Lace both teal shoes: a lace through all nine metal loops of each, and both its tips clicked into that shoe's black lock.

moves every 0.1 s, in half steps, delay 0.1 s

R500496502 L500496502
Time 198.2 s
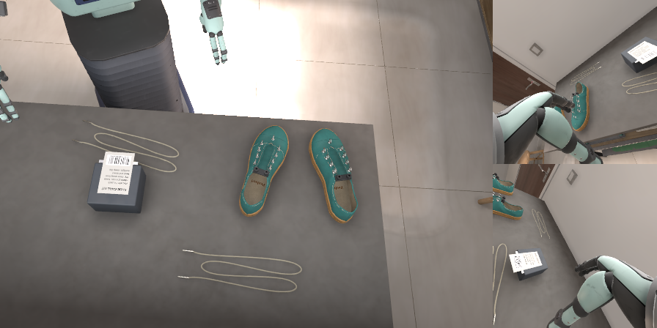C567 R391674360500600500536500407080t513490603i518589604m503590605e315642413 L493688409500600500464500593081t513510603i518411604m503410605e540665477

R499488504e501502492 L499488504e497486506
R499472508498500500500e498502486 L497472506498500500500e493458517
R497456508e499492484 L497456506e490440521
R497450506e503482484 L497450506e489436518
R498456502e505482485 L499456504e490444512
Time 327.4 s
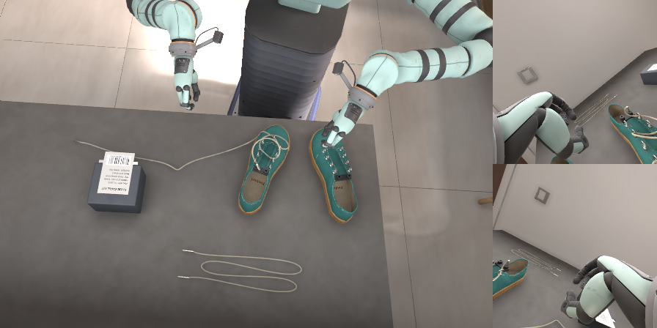C567 R482703376523588459472466410007t515525590i515553592m506536562e442713466 L558703352458588479528534590007t515474590i515446592m505464562e656673401

hold
R502494502 L500494502
Re497500493 Le498504498
Re496506489 Le499508496
Re492510485 Le499512494
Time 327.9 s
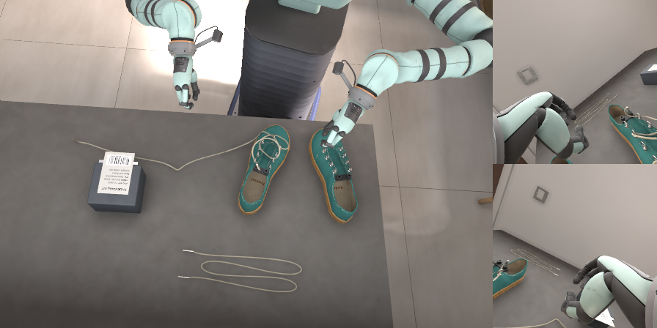C567 R482703376523588459472466410007t515525590i515553592m506536562e441713465 L558702352458588479528534590007t515474590i515446592m505464562e656674400

R500494502e491512480 L502494502e499514492
Re490514476 L502494502e499518492
R502492502e486514473 Le500520490
Re487514471 Le498522487
Re487514471 Le498522487
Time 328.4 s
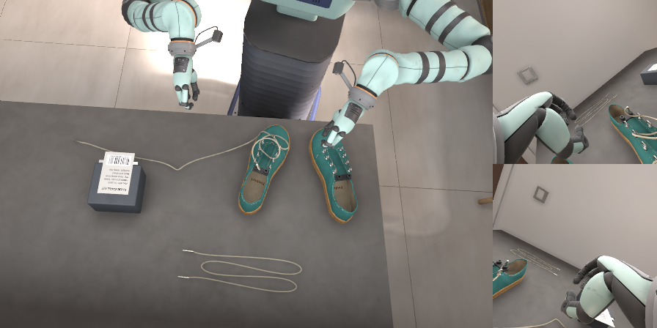C567 R482703376523588459472466410007t515525590i515553592m506536562e438717459 L558702352458588479528534590007t515474590i515446592m505464562e656679398

Re487514471 Le498524487
Re487514471 Le496526487
R500496502e486512473 Le496526487
Re488512474 L500496502e494528487
Re490510476 Le494526487
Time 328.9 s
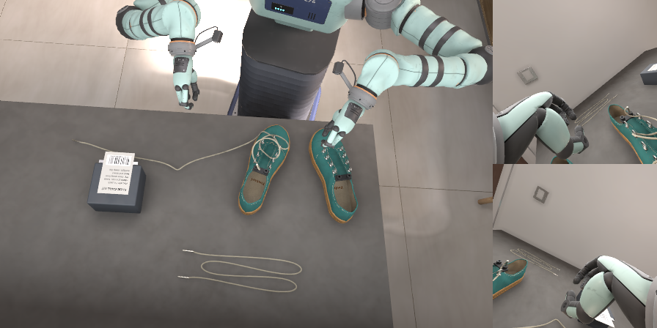C567 R481703376523589459472466410007t515525590i515553592m506536562e434720452 L558702352458588479528534590007t515474590i515446592m505464562e656685396

R502498502e493508481 Le494522489
Re496508487 L499498504e495516491
Le495510493
hold
hold
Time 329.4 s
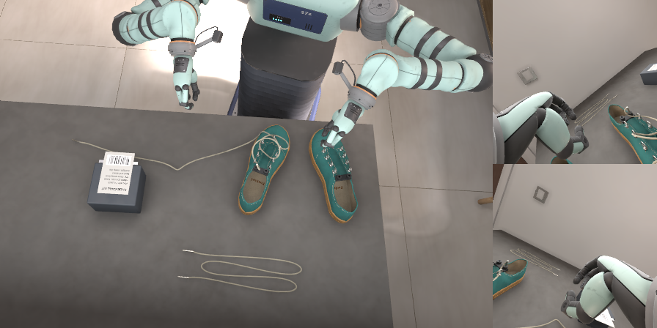C567 R481703376523588459472466410007t515525590i515553592m506536562e432720449 L558702352458588479528534590007t515474590i515446592m505464562e656689394

hold
hold
R500500502
R498500502
R484504501502500498500 L482498501
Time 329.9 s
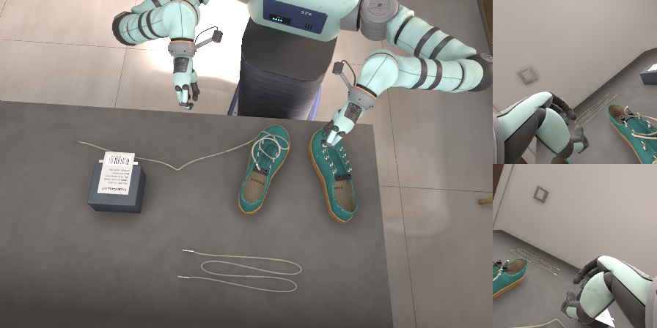C567 R481703376523588459472466410007t515525590i515553592m506536562e432721449 L558702352458588479528534590007t515474590i515446592m505464562e656689394

R464510500504500499500 L461498503
R435520499506500499500 L453500504
R413526497506500499500e490532537 L457500503
R405528498509502497500e492534535 L473498504
R403528498511502498500e495526530 L491498503
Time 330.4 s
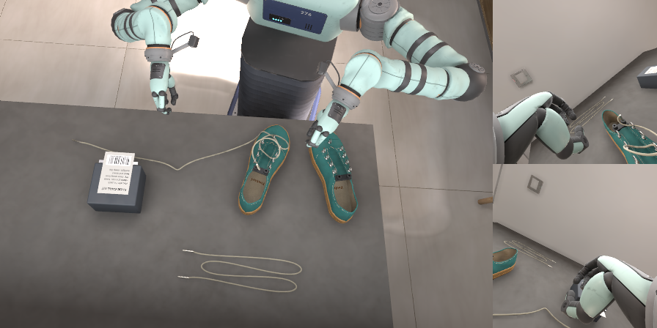C567 R463710375525590465471472408007t515525590i515553592m506536562e429727458 L548703352458588479528534590007t515474590i515446592m505464562e646690387

R403528498510500500500e496520526
R403530498510500500500e499516518
R401530495510502500500e500512510
R401530495510502500500e501506504
R403532498510502500500e501502496
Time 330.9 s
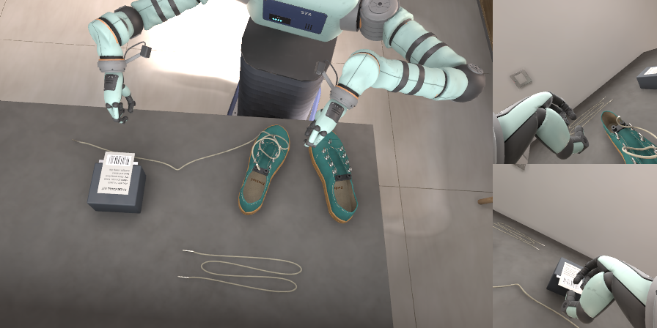C567 R438717374526593473471481406007t515525590i515553592m506536562e428730463 L548703352458588479528534590007t515474590i515446592m505464562e646690387

R401530497510502500500e502496488
R403530496510502500500
R405532496510502500500
R409542497510502500500
R416552496510502500500
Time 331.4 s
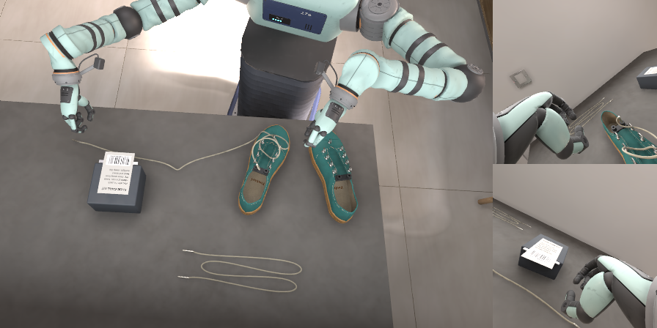C567 R408729373529594483470492405007t515525590i515553592m506536562e429727460 L548703352458588479528534590007t515474590i515446592m505464562e646690387

R428562496510502500500
R440568496510502502500
R458558499508502501500
R476540500
R490518500
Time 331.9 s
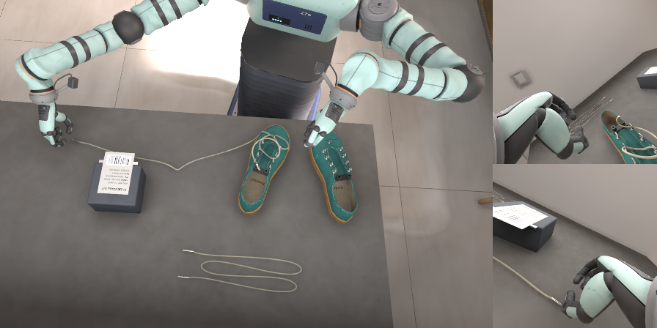C567 R393745372531595490470500405007t515525590i515553592m506536562e431724453 L548703352458588479528534590007t515474590i515446592m505464562e646690387

R500502502502500502500
R504496503502500502500
hold
R504496501
R514504502
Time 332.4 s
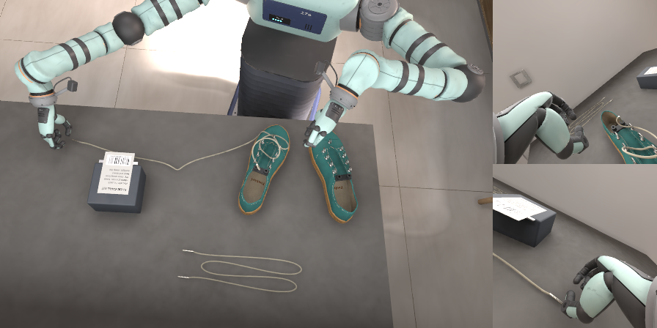C567 R392747372530595491470500405007t515525590i515553592m506536562e431724452 L548703352458588479528534590007t515474590i515446592m505464562e646690387

R525514506
R529520507500502500500
R527518507
R517510505500500500500
hold
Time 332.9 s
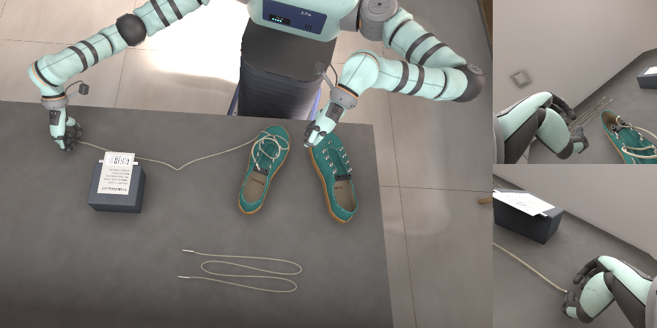C567 R398751373529595490469500405007t515525590i515553592m506536562e431731457 L548703352458588479528534590007t515474590i515446592m505464562e646690387

R504498503
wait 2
R504500503
R503504505
R503506505
R502506502
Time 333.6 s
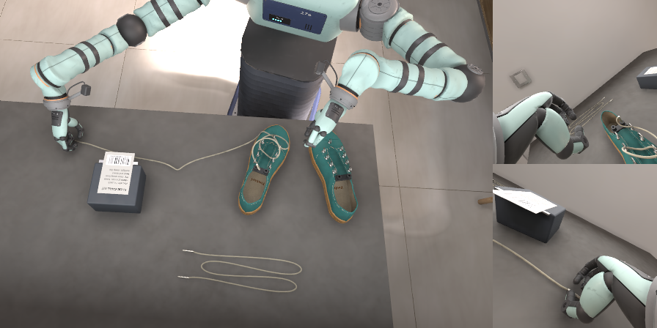C567 R398753373529595490469500405007t515525590i515553592m506536562e431732458 L548703352458588479528534590007t515474590i515446592m505464562e646690387

R502508502
R504508503
R502496502
hold
R502496500
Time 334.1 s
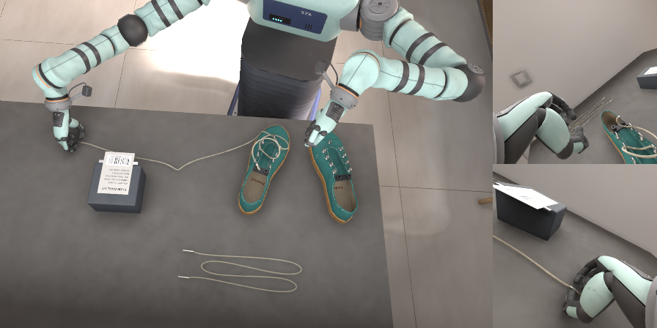C567 R398754373529595491469500405006t515526590i515553591m506536562e431733458 L548703352458588479528534590007t515474590i515446592m505464562e646690387

hold
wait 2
Rt500501500i500499500
Rt500504500i501495500
hold
Ri501495500
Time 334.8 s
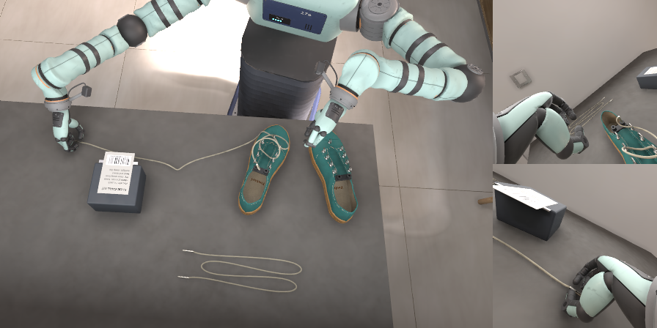C567 R398754373529595490469500405002t515528590i515550592m506536562e431733458 L548703352458588479528534590007t515474590i515446592m505464562e646690387

R502498502t500502500i500495500
Rt500502500i500495500
Rt500503500i501495500
Rt500503500
Rt500504501i500498500
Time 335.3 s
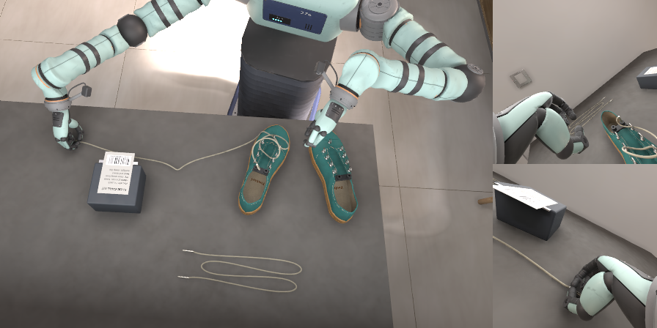C567 R398754373529595490469500405000t515531590i516543592m506536562e431733458 L548703352458588479528534590007t515474590i515446592m505464562e646690387

Rt500501499i500499499
Rt500502498i500497497m500500497
R504498501
Rt500503499i501496498
R502496502t500503500i501497499m500500497
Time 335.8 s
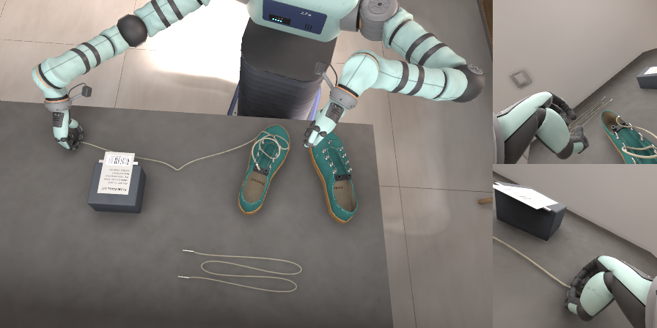C567 R398754373529595491469500405000t515531590i516543591m506536560e431733458 L548703352458588479528534590007t515474590i515446592m505464562e646690387

Rt500502500
hold
Rt500502499
hold
R502490502
R502482502 L502496502
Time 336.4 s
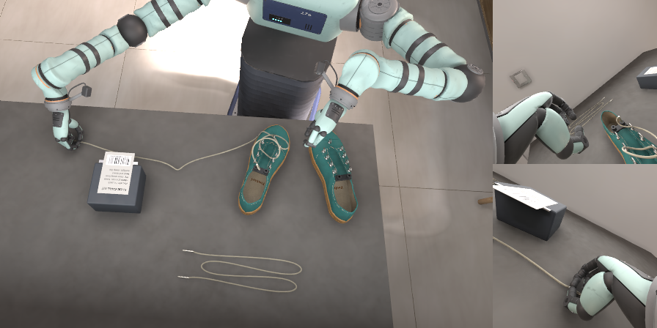C567 R398754373529595491469500405000t515531590i517543592m506537557e431732458 L548703352458588479528534590007t515474590i515446592m505464562e646690387

R504478503
R504478503
R504470503493498503500
R506460503485498504500
R515452507479500507500
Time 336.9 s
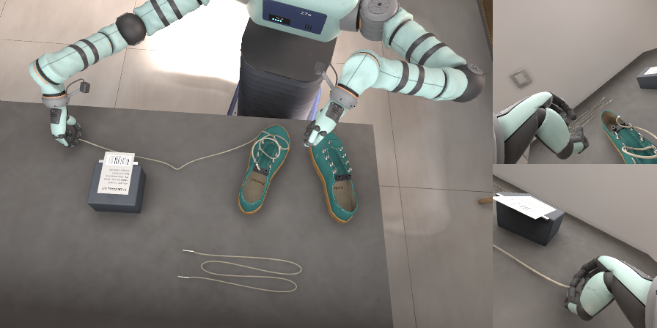C567 R398748373528595487470496405000t515531590i517543592m506537557e430731459 L548703352458588479528534590007t515474590i515446592m505464562e646690387

R525446510472500509500
R538452513468498509500
R553464513468498509500
R553478513475498506500
R545488512481498505500t500503499
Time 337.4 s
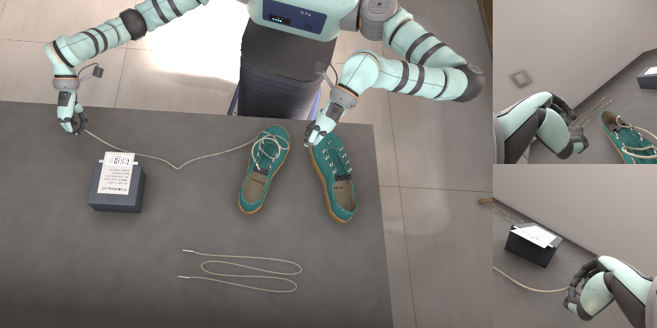C567 R406737375521591465471471409000t515531590i517543592m506537557e430739470 L548703352458588479528534590007t515474590i515446592m505464562e646690387

R527492507489498502500i500496498m500500499
R512496502496498499500m500501498
Ri500497498
Rm499500500
Rm500500501
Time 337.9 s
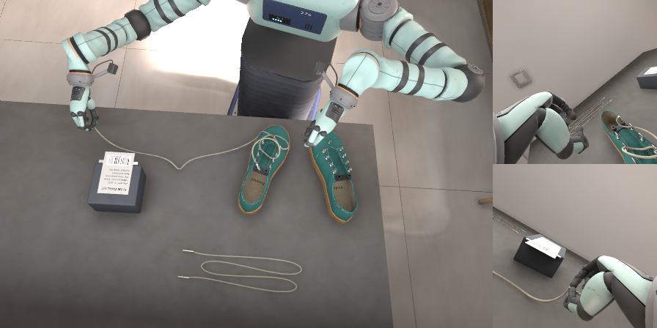C567 R412736376519588457473463411000t515531591i516543592m506537556e432744474 L548703352458588479528534590007t515474590i515446592m505464562e646690387

hold
hold
R502496500
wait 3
R502498502 L502494502
Re509502493 L501488504e496498499
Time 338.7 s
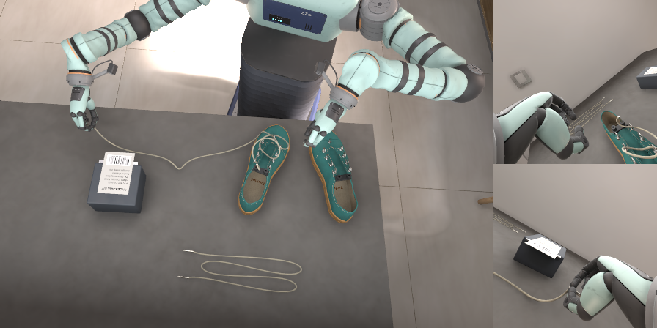C567 R412736375519588457473463411000t515531591i516543592m506537556e432744473 L548703352458588479528534590007t515474590i515446592m505464562e646690387

R502498500e513496494 L503480505e498494502
Re515488496 L503476505e497488504
R502500502e516486499 L503474505e497482506
R502500502e518482499 L502468502e497478508
Re520478499 L502466502e497474508
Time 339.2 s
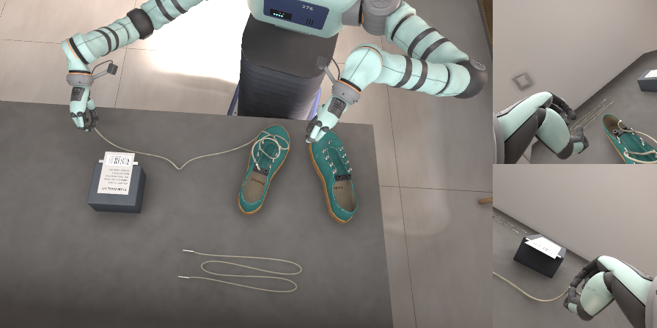C567 R412736375520588457473462411000t515531591i516543592m506537556e435741474 L548697353458588479528534590007t515474590i515446592m505464562e646685389

Re522474500 L502464502e496470510
Re522472500 L502462502e496468510
Re522470500 L502458502e496466510
Re522468500 L502456500e496466511
Re522466500 L502456500e496464511
